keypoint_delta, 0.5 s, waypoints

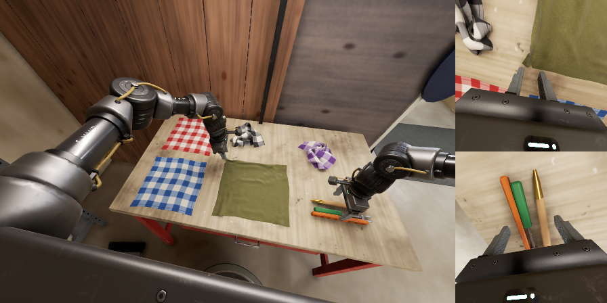R 441 656 269, 0 100 0, 17 0 98, 90. L -13 636 512, 19 98 6, -17 9 -98, 30. Base. Camera 1536, 0 77 64, 100 0 0

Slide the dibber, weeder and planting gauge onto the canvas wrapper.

R506545497501501507499499498 L500500500 B500500500
